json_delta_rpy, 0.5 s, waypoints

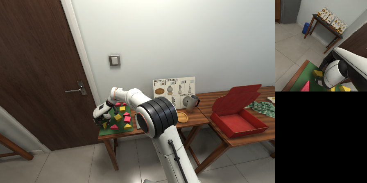R 420 557 855, 0 0 -100, -44 90 0, 14, tips 21 40 177, 22 90 179, 9 62 105, -14 57 94, -31 56 85. Camera 26 181 1522, 78 21 -59, 26 -97 0

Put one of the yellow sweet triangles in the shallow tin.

{"arm": {"position": {"x": 0.0, "y": -0.4, "z": -12.0}, "grip": 0.00, "thumb": {"thumb_x": 0.2, "thumb_y": 8.1, "thumb_z": -1.7}, "index": {"index_x": 0.9, "index_y": -10.4, "index_z": -1.5}, "middle": {"middle_x": 0.0, "middle_y": 0.1, "middle_z": -2.9}, "ring": {"ring_x": 0.0, "ring_y": 0.0, "ring_z": -2.5}, "little": {"little_x": 1.0, "little_y": 0.0, "little_z": -2.5}}}
